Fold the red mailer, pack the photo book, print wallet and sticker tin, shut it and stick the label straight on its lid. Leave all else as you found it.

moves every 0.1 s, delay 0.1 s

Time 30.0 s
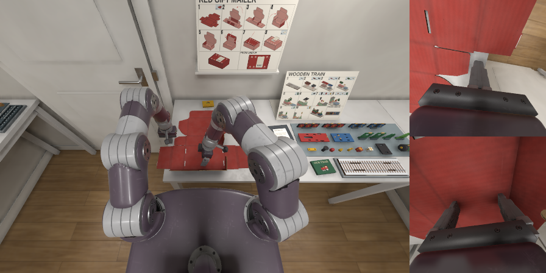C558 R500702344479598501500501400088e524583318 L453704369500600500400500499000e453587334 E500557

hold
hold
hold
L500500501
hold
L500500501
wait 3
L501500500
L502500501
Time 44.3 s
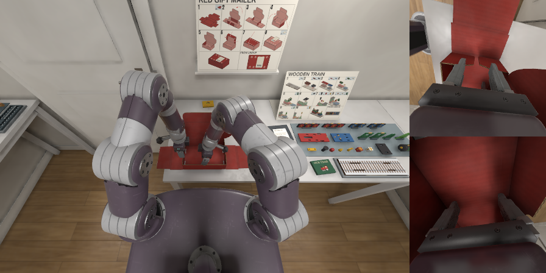C558 R500701343480598500500500400088e523581318 L473687344500600501499499600054e468564320 E500557

R506447497500502487500
R515449497499505486482
R536468497499512490500
R554488496499519495482
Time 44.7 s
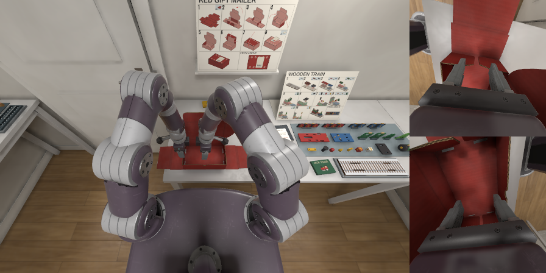C558 R503681342496600500497500400065e522563312 L474687344500600501499499600054e468564320 E500557

R563498494499523499500
R565500493500523499481
R565501493500524499500
R564502493499525499488
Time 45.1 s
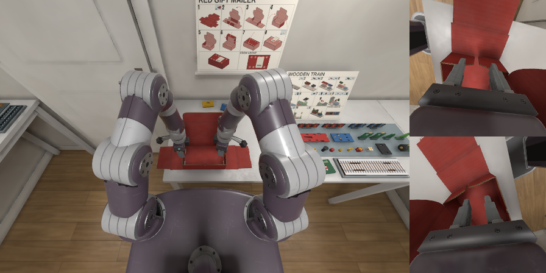C558 R527678340499600500467500405028e535558312 L473687344500600501499499600054e468564320 E500557

R559505493499529499500
R553509492500534499494
R545512493500537498500
R538514493499537498497
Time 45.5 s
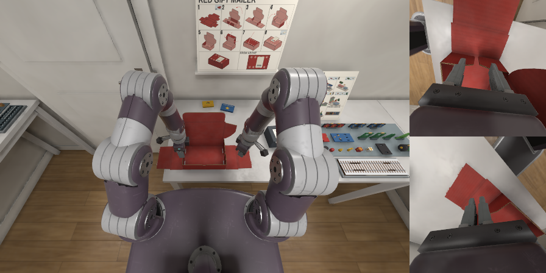C558 R552680337499600500431499427010e552558313 L473687344500600501499499600054e468564320 E500557

R534517493499537499500
R533520494500537499495
R529529495500534499500
R523537495500528499500
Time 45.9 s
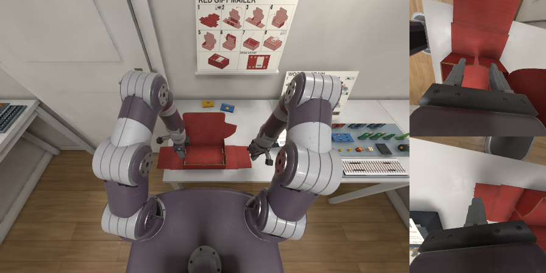C558 R568687334499600500404499473000e563563315 L473687344500600501499499600054e468564320 E500557

R514533497500517499500
R505524499
R501512500 L499508500
hold
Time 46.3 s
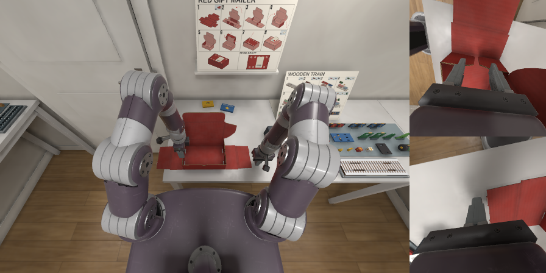C558 R574700332499600500400499500000e570575321 L473687344500600501499499600054e467564320 E500557

hold
R499500500
hold
R499500500
R498500501
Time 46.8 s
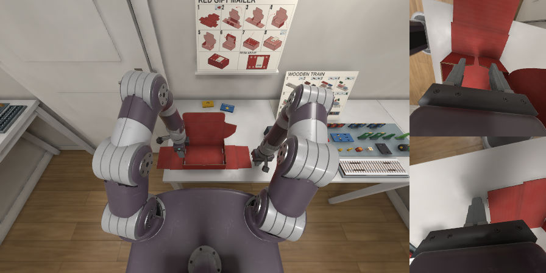C558 R574702332500600500400500499000e570576321 L473687344500600501499499600054e467564320 E500557

hold
hold
hold
R498503501
R497507502
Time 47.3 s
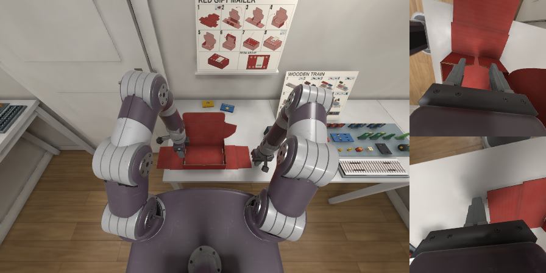C558 R574702333500600500400500499000e570576321 L473687344500600501499499600054e467564320 E500557

R498508501
R499506500e498506499 Le501507506
Re498502498
R499502501
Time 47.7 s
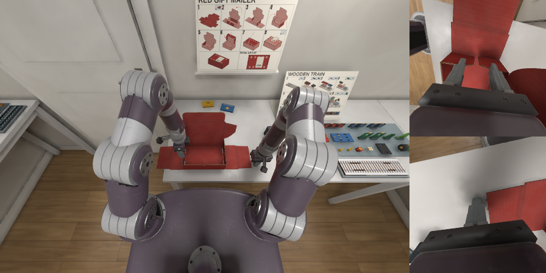C558 R573704333500600500400500499000e570578322 L473687344500600501499499600054e468564321 E500557

hold
hold
R499501501
R499499501
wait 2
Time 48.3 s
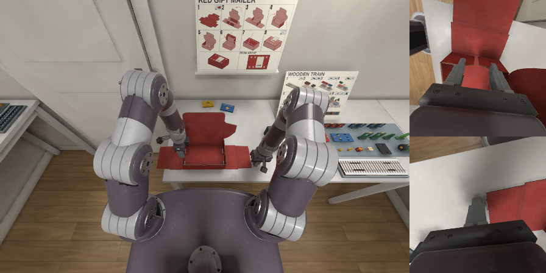C558 R573704333500600500400500499000e569578322 L473687344500600501499499600054e467564321 E500557

hold
hold
R498500500500500499500
R496500500
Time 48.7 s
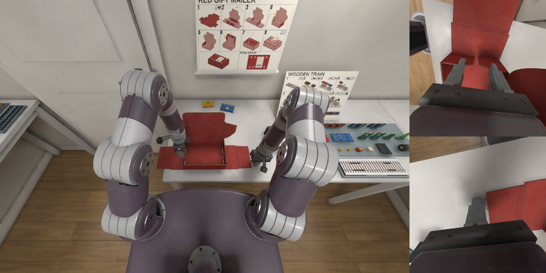C558 R573704333500600500400500499000e569578322 L473687344500600501499499600054e467564321 E500557

R495499501
R494499501
R494500500
R493500500
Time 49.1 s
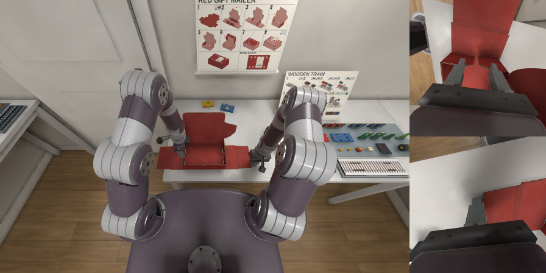C558 R571704333500600500400500500000e568578322 L473687344500600501499499600054e467564321 E500557

R493500500
R500500500
hold
hold
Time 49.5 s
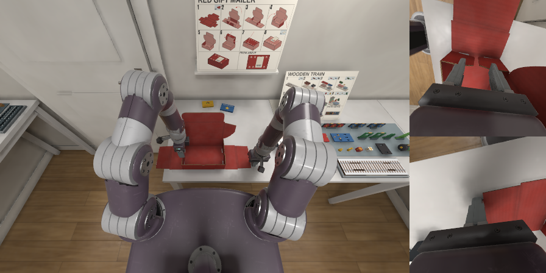C558 R571704333500600500400500499000e567578322 L473687344500600501499499600054e467564321 E500557

hold
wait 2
R498500500
R497499500
R497492500
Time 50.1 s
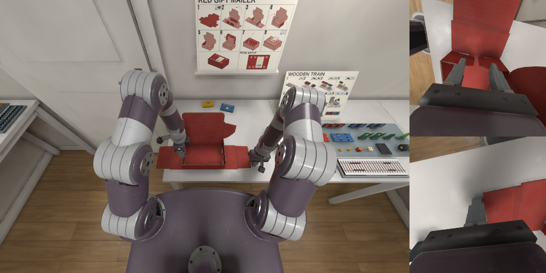C558 R571704333500600500400500500000e567578322 L473687344500600501499499600054e467564321 E500557

R496484500e496487492
R493478500e493481489
R489475499500500501500e491478487
R486476499499500505500e495481488
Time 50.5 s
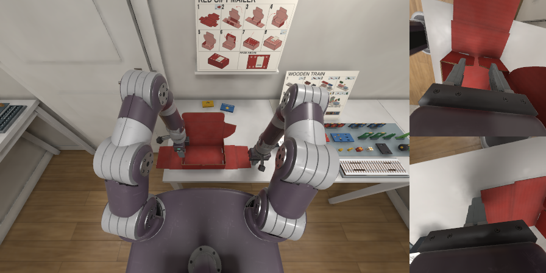C558 R569698333500600500400500499000e565573319 L473687344500600501499499600054e467564320 E500557

R483480500499500510500e500485488
R480484501500500514500
R475486501500500516500
R474492501500500517500
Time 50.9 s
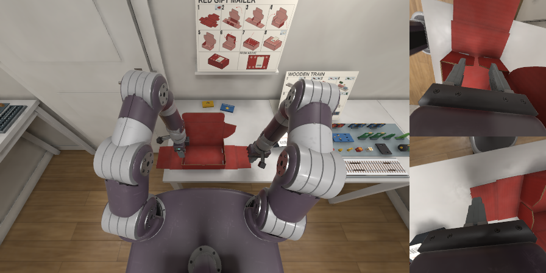C558 R562690332488599500401488499000e564566313 L473687344500600501499499600054e467564320 E500557

R477502501500501517500
R483510501500501517500
R490515501500500516500
R496517501500500513500
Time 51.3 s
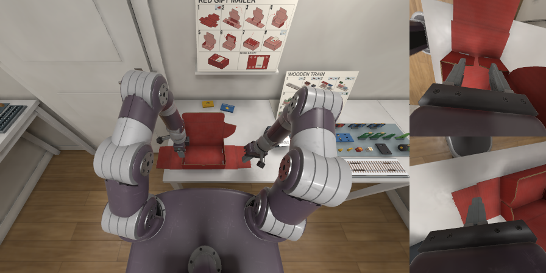C558 R553690333465594500406465500000e566570311 L473687344500600501499499600054e468564321 E500557

R498517500500500508500
R498513499
R499506499500500501500
hold
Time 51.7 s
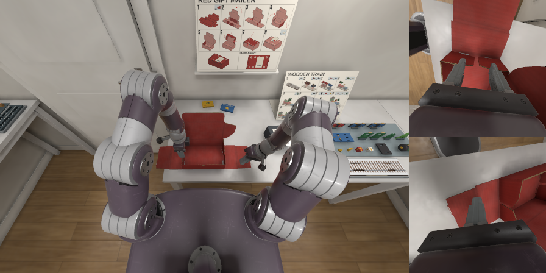C558 R552696333453588499412453499000e571579314 L473687344500600501499499600054e467564320 E500557

hold
hold
R506500501500500494500
R516501500500500488500
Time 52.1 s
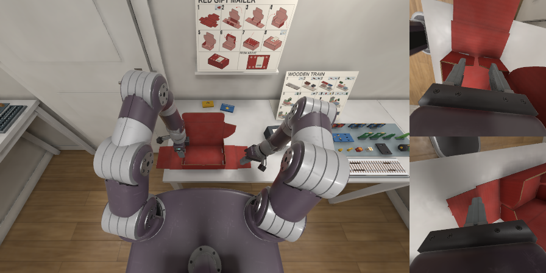C558 R552697333453588500412453499000e572580314 L473687344500600501499499600054e467564321 E500557

R526501499500500482500
R533501499500500477500
R535502500500500475500
R533503500500500476500
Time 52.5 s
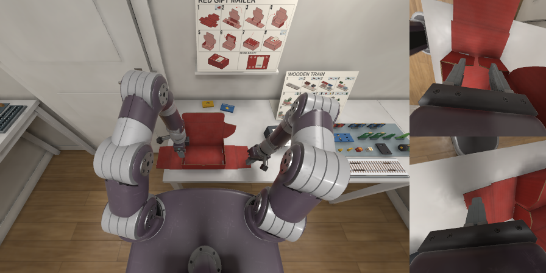C558 R563697332475597500403475500000e570575314 L473687344500600501499499600054e467564321 E500557

R520508501500500483500
R507515501501500491500
R501516500
R500511499
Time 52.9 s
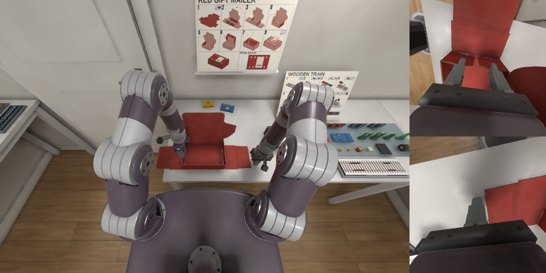C558 R572701333499600500400499500000e569575322 L473687344500600501499499600054e467564320 E500557

R499505499
hold
hold
hold
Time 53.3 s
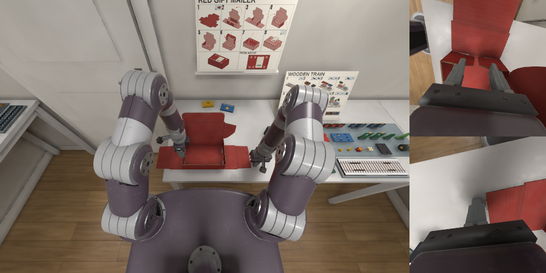C558 R572704332500600500400500500000e569578323 L473687344500600501499499600054e467564321 E500557

R498500500
R496500500
R495499500
R494499500
R493500500
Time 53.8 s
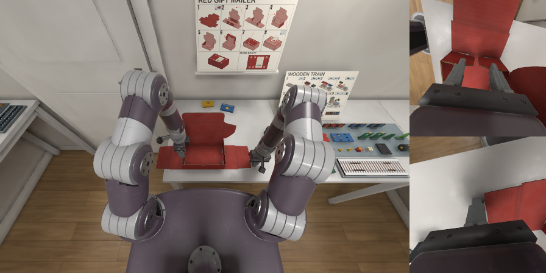C558 R571704332500600500400500500000e568578323 L473687344500600501499499600054e467564321 E500557

R493500500
R499499500
hold
hold
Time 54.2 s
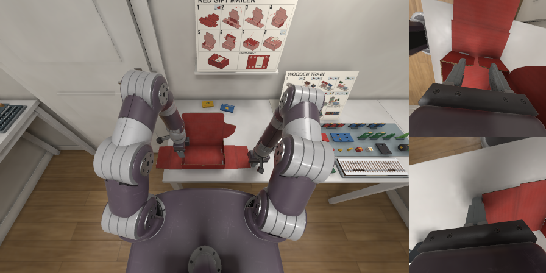C558 R570704332500600500400500500000e567578323 L473687344500600501499499600054e467564321 E500557

hold
L498508499
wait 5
R498500500
R496499500
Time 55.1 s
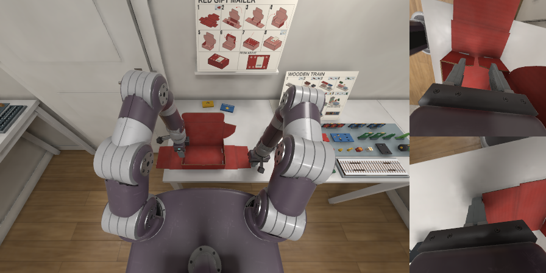C558 R570704332500600500400500500000e567578323 L473687344500600501499499600054e467564321 E500557

R495493500
R494486500
R491479501
R487475502499500501500
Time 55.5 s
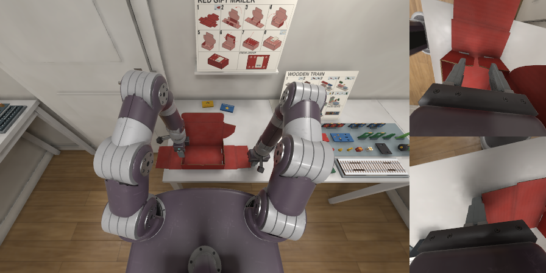C558 R568700332500600501400500500000e566575323 L473687344500600501499499600054e467564321 E500557

R483476502499500506500e494479487 Le501507506
R479478501499500512500
R474481501500500516500
R471484500500500518500
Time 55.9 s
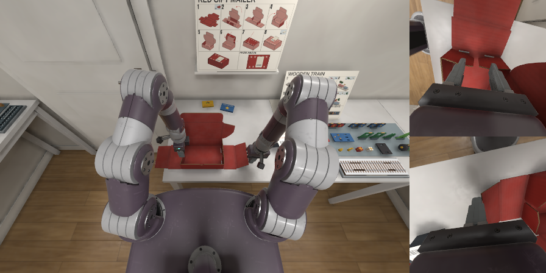C558 R562691332490599500401490500000e564566318 L473687344500600501499499600054e467564321 E500557

R471494500500500518500
R475505500500500518500 L498508498
R482514501500500517500
R489522501500500516500 L499509498
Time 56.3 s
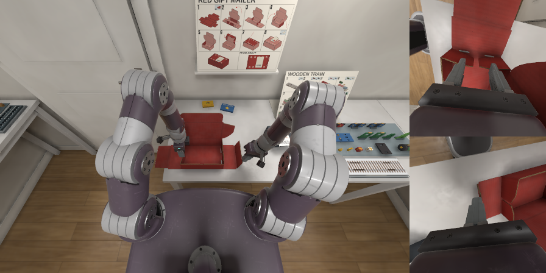C558 R553688333466594501406466500000e566566313 L473687345500600501499499600054e468564322 E500557

R495518501500500511500
R497515499500500506500 L498508498499500500500
R498510499
hold
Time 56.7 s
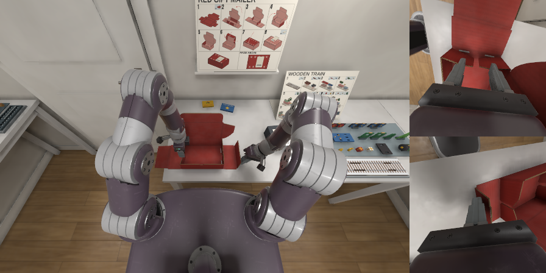C558 R551696332453588500412453500000e571577316 L473687344500600501499499600054e467564321 E500557

hold
hold
R491489499500500493500
R485480498500501487500
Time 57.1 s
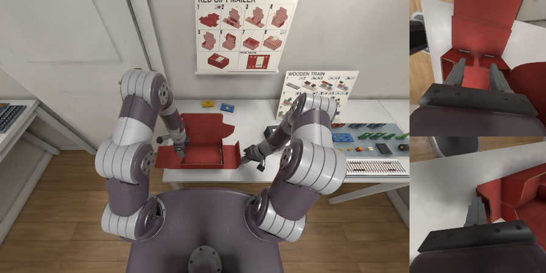C558 R551696332454589500411454500000e572579316 L473687344500600501499499600054e467564321 E500557

R480477498500501485500
R478480498499500485500
R477483499499499484500
R476486500500499484500
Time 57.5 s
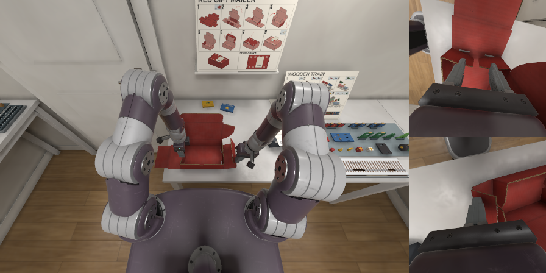C558 R543687332475597500403475501000e558566313 L473687344500600501499499600054e467564321 E500557

R477490500500500487500
R480494500500500489500
R482496500500500490500
R488498500
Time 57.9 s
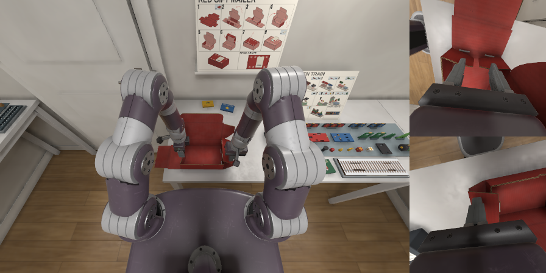C558 R535684332493600500400493501000e542559316 L473687344501600501499499600054e467564321 E500557

R494500500
hold
hold
R494500500500500501530
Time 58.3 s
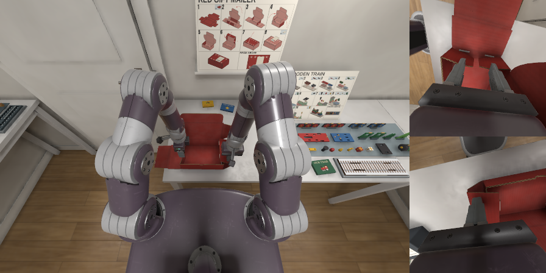C558 R533684332496600500400496501000e537558318 L473687344501600501499499600054e467564321 E500557

R490500500500500502540
R489502500499500504540
R489505500499500506514
R487509500500500508500
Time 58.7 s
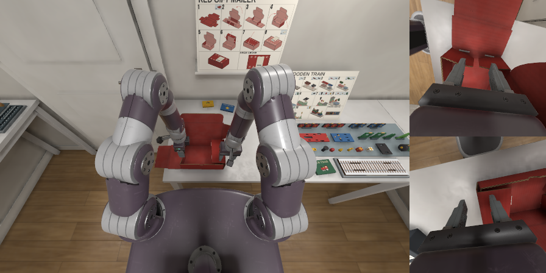C558 R529684332492600500400492502054e537559317 L473687344501600501499499600054e468564321 E500557

R485512500501500509500
R486514500500500507500
R489515500499500505493
R496512499496500501500
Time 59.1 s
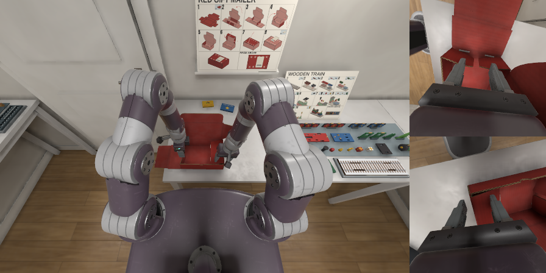C558 R524689333481598500402481501054e538565314 L473687345500600501499499600054e467564321 E500557

R503508499492499497485
R507508498487498493500
R506509498484498490490
R506510498483498488491
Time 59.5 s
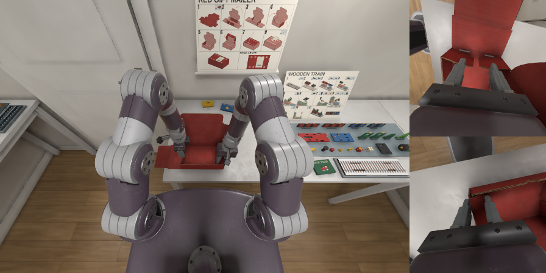C558 R525693332486598486401486502023e537568322 L473687344501600501499499600055e468564321 E500557

R506511498482498488500
R506512497482499491497
R504511497483500496492
R504508497486500498500
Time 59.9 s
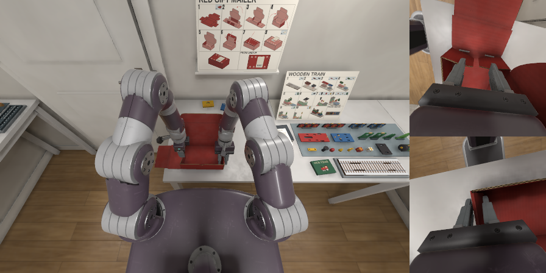C558 R526696331499592461400499501018e533577330 L474687344501600501499499600054e468564321 E500557

R504506497490500499494
R504503498495500499500
R503504498
hold
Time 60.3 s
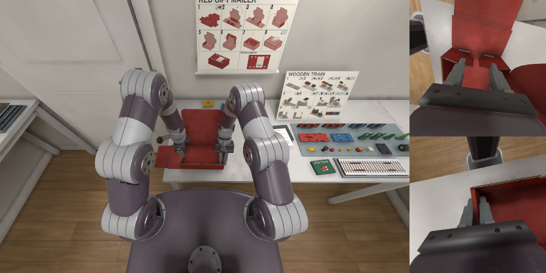C558 R527697331498587451400499502014e534584334 L474687345501600501499499600054e468564321 E500557

hold
hold
hold
hold
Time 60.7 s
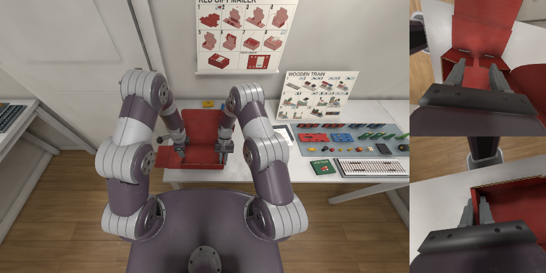C558 R527697331499587451400499502014e534584334 L474687345501600501499499600054e468564321 E500557

hold
hold
hold
R502505498
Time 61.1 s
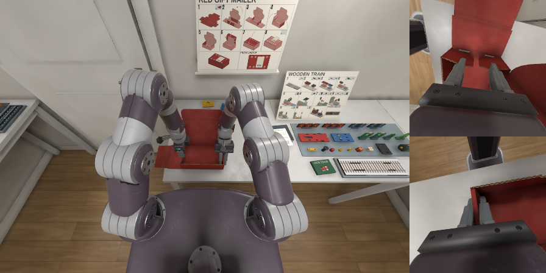C558 R527697331499587451400499502013e534584334 L474687344501600501499499600054e468564321 E500557

R502507498
R502510498
R502511498
R502512498
